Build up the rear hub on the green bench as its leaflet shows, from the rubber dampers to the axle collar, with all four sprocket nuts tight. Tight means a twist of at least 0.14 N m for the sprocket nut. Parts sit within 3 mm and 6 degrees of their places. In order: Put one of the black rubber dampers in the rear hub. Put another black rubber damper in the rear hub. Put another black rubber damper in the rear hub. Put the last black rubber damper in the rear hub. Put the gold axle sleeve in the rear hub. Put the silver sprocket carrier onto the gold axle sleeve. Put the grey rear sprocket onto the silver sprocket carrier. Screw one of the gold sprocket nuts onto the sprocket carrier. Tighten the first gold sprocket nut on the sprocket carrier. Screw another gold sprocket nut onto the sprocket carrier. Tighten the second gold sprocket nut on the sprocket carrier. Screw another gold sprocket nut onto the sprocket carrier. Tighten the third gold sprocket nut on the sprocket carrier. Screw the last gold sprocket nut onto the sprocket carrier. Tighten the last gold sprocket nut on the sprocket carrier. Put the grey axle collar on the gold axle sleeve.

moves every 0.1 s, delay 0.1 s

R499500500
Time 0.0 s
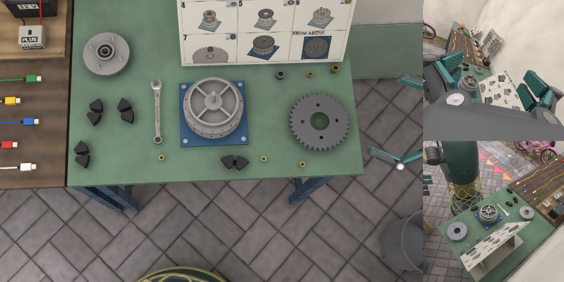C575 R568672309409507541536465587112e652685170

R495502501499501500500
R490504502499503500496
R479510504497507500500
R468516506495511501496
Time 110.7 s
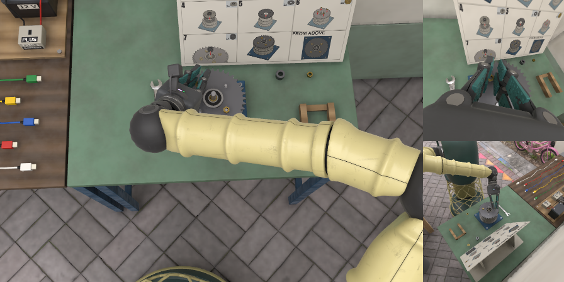C575 R492736350533564569590500457012e578653274

R500507500
R499505500
hold
hold
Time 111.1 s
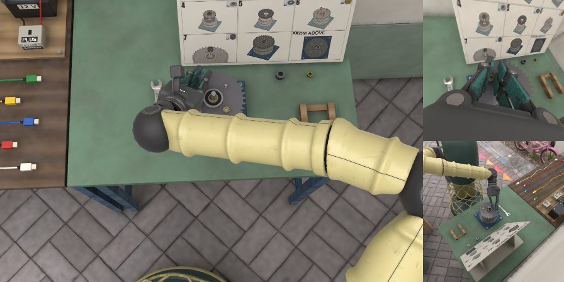C575 R492738350533564569590500457012e578654275

R500501500500512500500
R500501500500525500500e467502517
R499501500500530499500
R500501500501530500500
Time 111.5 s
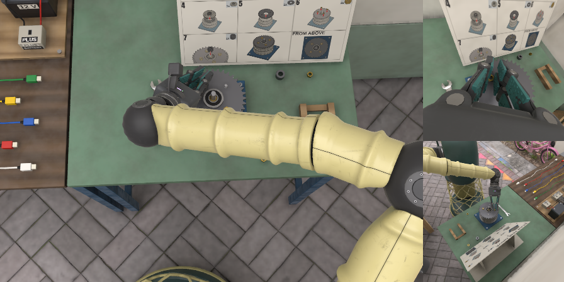C575 R492738350549564559577499436012e567655281

R500501500501530500500e453489507
R500501501500528500500e447475497
R500499501501517500500e465481495
R500498500501506500500
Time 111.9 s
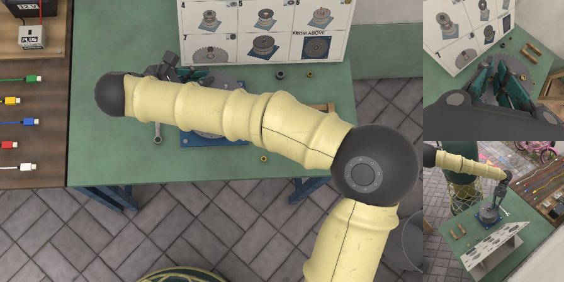C575 R492738350568564535546499411012e552650282

R501497500
hold
hold
hold
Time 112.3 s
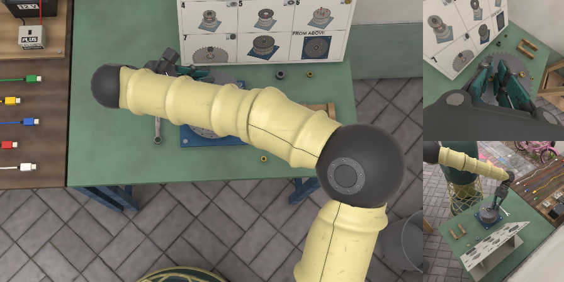C575 R492738350570564532542500409012e549648282

R500500500
hold
hold
hold
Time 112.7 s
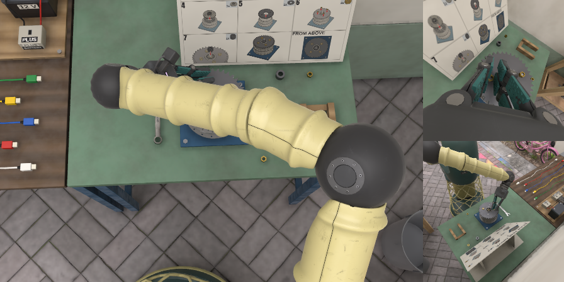C575 R492738350570564532542500409012e548648282

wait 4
R500500500500500500510
R500500500500500500506
hold
hold
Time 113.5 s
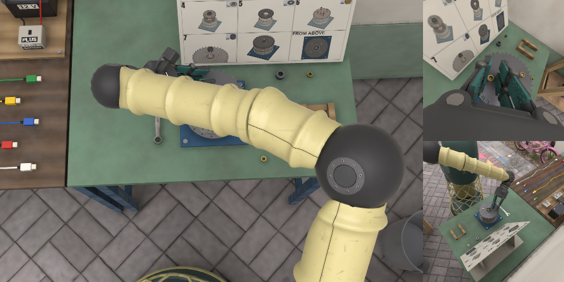C575 R492738350570564532542499409018e548648282

hold
R500496499
R499490499500500501500
R498489499496498505503
R497494498491496509504
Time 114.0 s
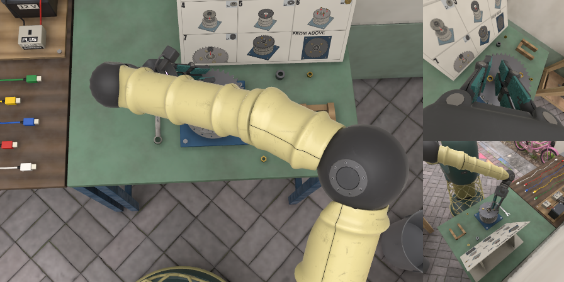C575 R492736350569566532542499409018e549647281

R496497496486493514500
R494497494482491519503
R493496494480490522500
R493497494479490522500
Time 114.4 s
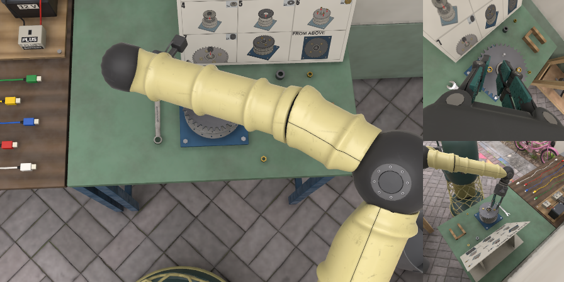C575 R490734347548585521553490416025e562651280

R493497494479490521500e536533506
R493497494480491520503e530535507
R495503495484493517500
R496513497490495511500
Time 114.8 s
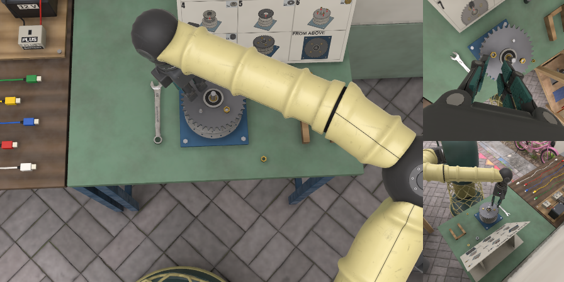C575 R487733345518598497568486429028e577664282

R497518499494498506500
R499518499
R500513499
hold
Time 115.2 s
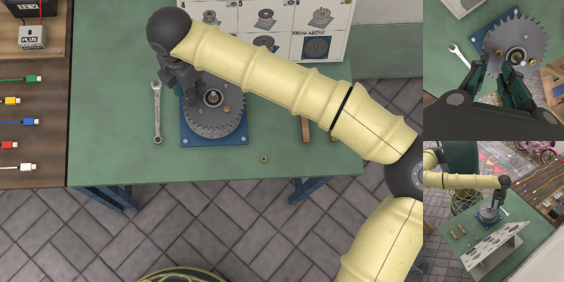C575 R486741344510599490572486432028e581673285

hold
hold
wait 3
R504501498
R509502498501501500500
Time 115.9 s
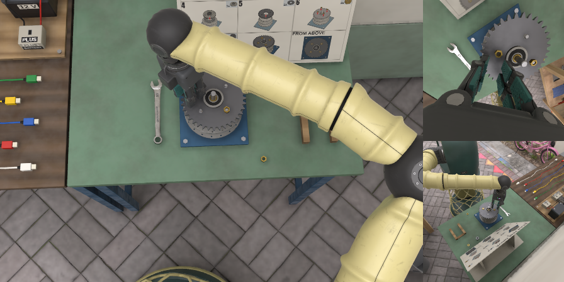C575 R486741344510599490572486432028e582673284

R519501509
R526500522500501500500
R528500529e507509501
R518500524
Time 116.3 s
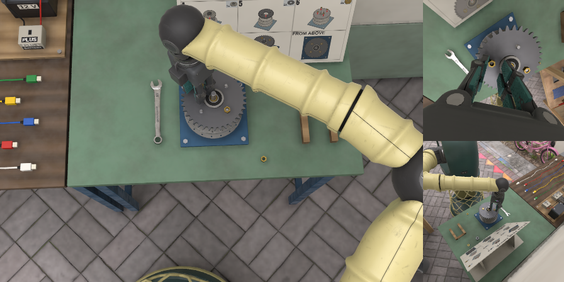C575 R493741348510599491571487431028e585674283

R487500495
R458501467
R468500468
R496499486
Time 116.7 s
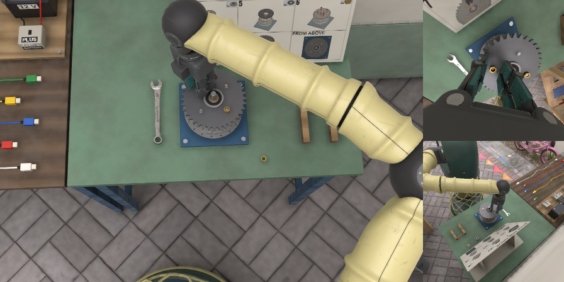C575 R489741347510599490571486430028e582674285

R520500508
R528500522e511509498
R527500528e507510501
R517500523
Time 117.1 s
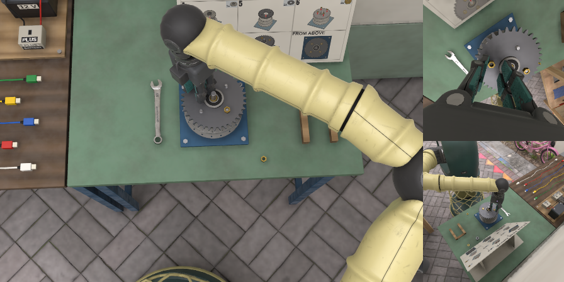C575 R494741350509599491571487431028e586676284

R486501495
R459501467
R469499468
R496499486
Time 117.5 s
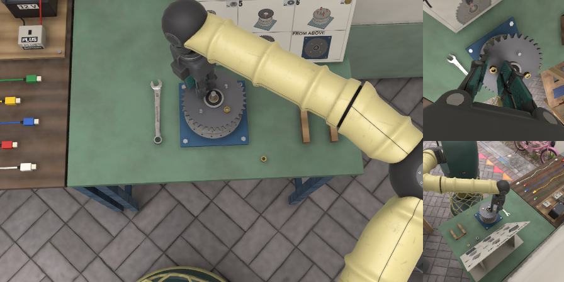C575 R489742347510599490571486430028e582674285

R519501508e511506497
R528501522e511510498
R526500527e507509500
R517499522e500505502
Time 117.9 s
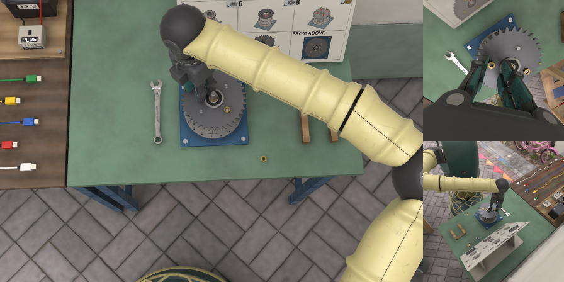C575 R493742349510599491571487431028e585675284

R487500495
R459502468
R468500468
R496499486
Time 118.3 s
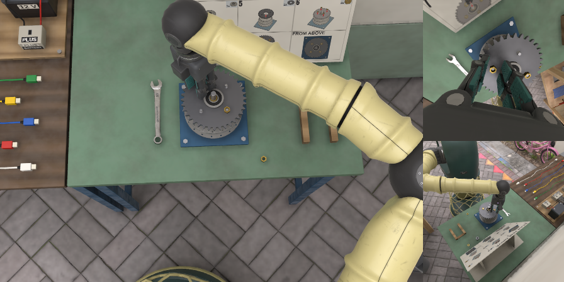C575 R487742345510599491571486431028e582673285

R520500508
R528500523
R527500528e507509501
R519500524e503509503
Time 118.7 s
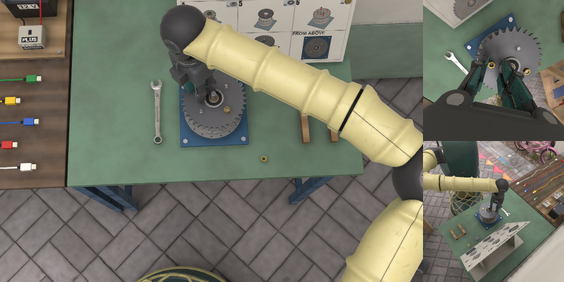C575 R493742349510599491571487431028e585674283

R498500508501500501500
R478500491503500502500
R480499487
R493499491
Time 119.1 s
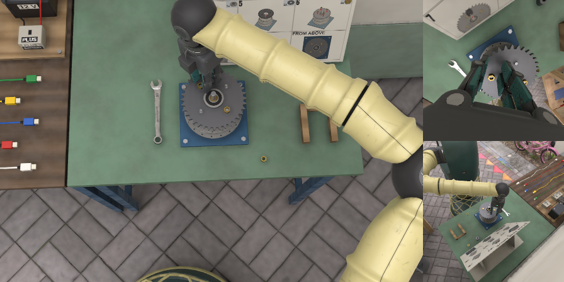C575 R493742352508599492571489430028e585676284

hold
hold
hold
hold
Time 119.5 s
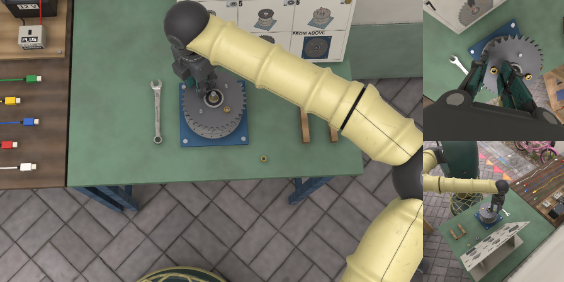C575 R492742350508599493571490430028e585675284

hold
R488499489499499499500
R479499479498499497500
R487499482498499498500
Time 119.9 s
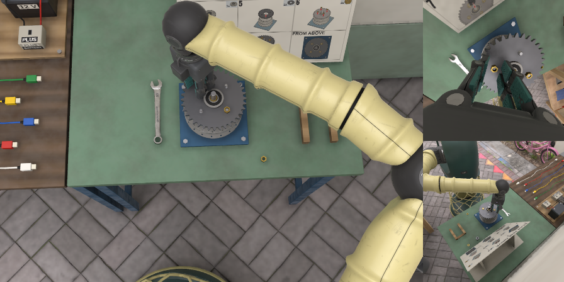C575 R490742348508599492571489431028e584675284

R504500491
R521500508
R527500522
R526501529e506509501
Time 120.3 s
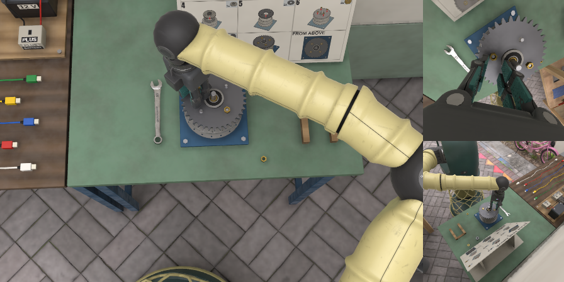C575 R490741345509599491572487432029e584674284

R518501524e500507503
R486501495e491499504
R459500467e485492504
R470499468e492492501
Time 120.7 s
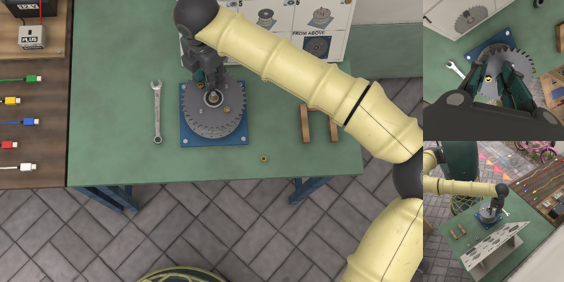C575 R492742350509599490572487432028e583675285

R497499486e503497497
R520501508e510503496
R527501522e509506498
R527500528e506507500
